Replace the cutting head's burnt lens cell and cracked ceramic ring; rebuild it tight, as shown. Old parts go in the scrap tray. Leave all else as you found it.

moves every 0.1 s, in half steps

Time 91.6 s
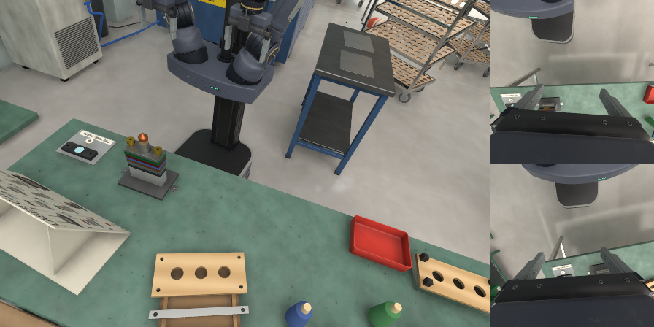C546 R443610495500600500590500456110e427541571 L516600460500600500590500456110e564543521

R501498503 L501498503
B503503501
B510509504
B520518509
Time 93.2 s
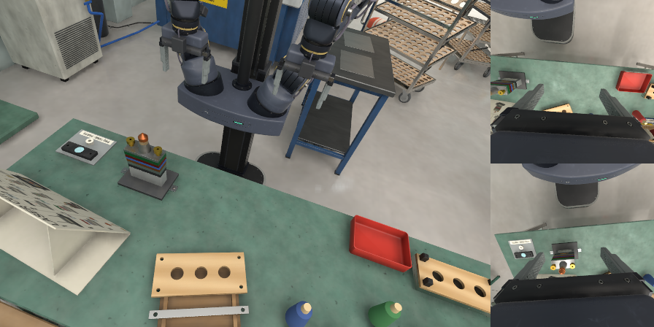C546 R474609434500600500595500468110e447541507 L550600407500600500595500468110e591543475

hold
hold
hold
hold
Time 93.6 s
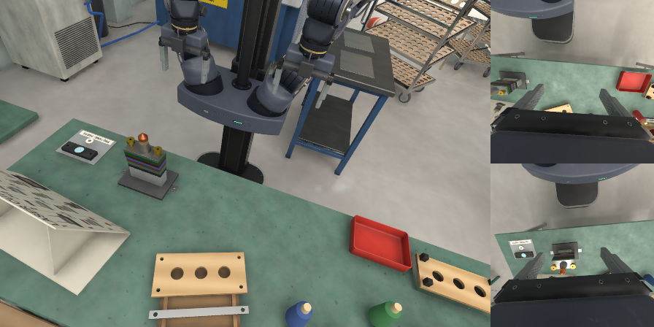C546 R473610434500600500595500468110e447541507 L550600407500600500595500468110e591543474

hold
R499500502500504500460 L496500502500502500460
R493504493500524500460 L478512501500510500460
R483506482500548500460 L455528501500522500460
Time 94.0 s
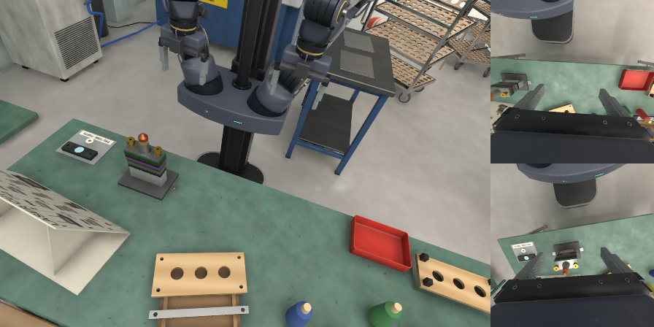C546 R472610432500600500590500457109e448541506 L547602407500600500593500463100e590543473

R473510472500576500500 L432544501500534500460
R466516463500598500460 L414556499500544500460
R463520461500606500460 L409560499500548500460
R462520458499610502467 L407564499499550502500
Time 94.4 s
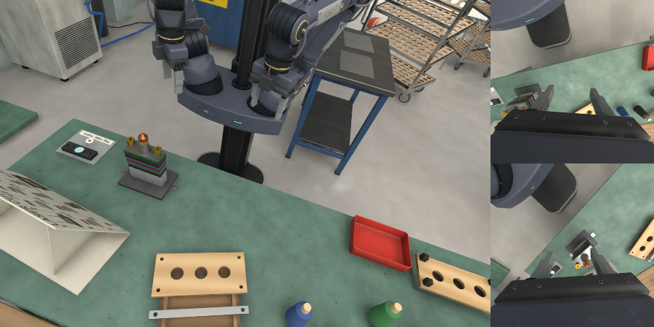C546 R465614424500600501541501409065e450541501 L529614406501600501577500436066e584543464

R463520461499610502500 L408568500499550502500
R465520462499608502500 L414570499499550502500
R465522462497608501500 L421574499499548502500
R467522461497606501500 L433574499499544502500
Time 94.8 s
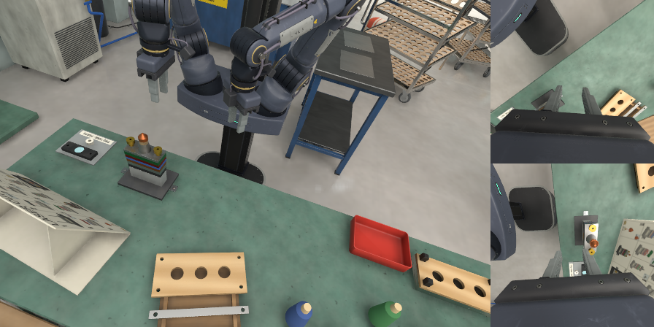C546 R457619416500600500464500407040e453543493 L512630406500600501549500413039e573546451

R466524463500608500500 L453560500499534502500
R466526463500610500500 L476544502499524502500
R468530464499608502500 L492522502
R473532467499604502500
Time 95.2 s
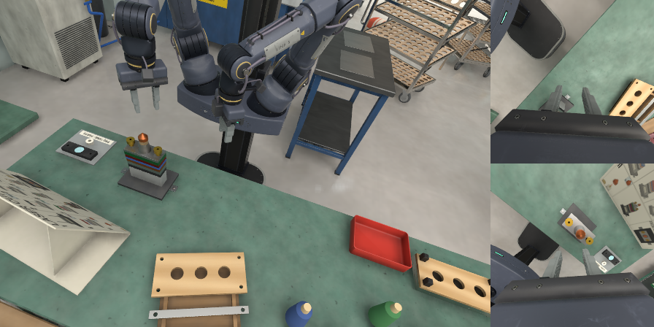C546 R450625407500600501408500461040e458545484 L506638406500600500536500407039e567548444

R480528476499586502500
R486524484500564500500
R490522489498556499500e534510474
R491524492499550502500e564514469
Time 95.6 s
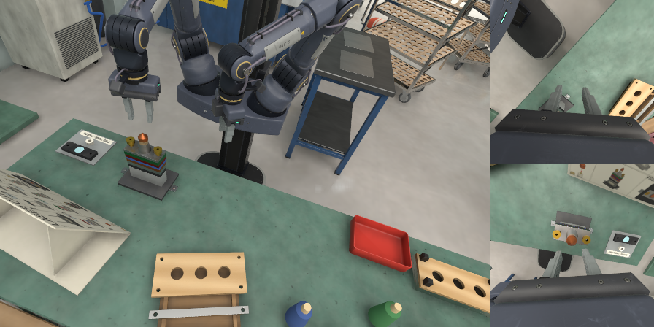C546 R447631403501600500400501509040e463548477 L506638406500600500537500407039e568548444

R496526495499538502500e571518468
R498524499499522502500e552516476
R499514502500510500500e527510486
hold
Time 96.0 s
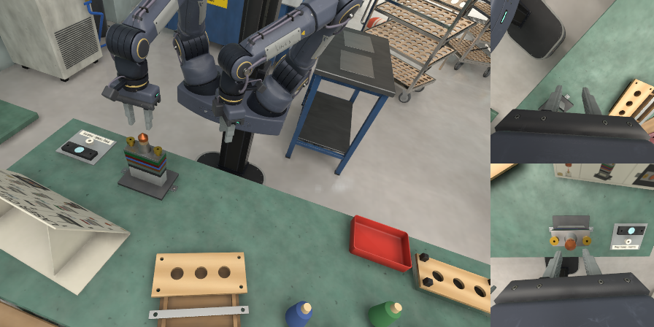C546 R447635403500600500403500524040e474551472 L507638406500600500537500407039e568548444

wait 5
R500498504 L501498503
hold
hold
R501498503 L501498503
hold
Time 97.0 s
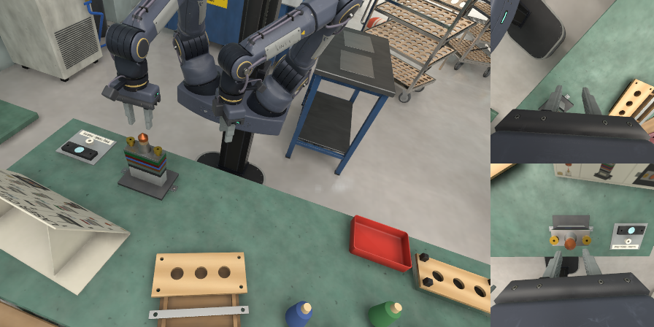C546 R447634403500600501403500524040e474551472 L507638406500600500537500407039e568548444

hold
R504508498e511506490
R505520491e521514480
R505536491e528522473
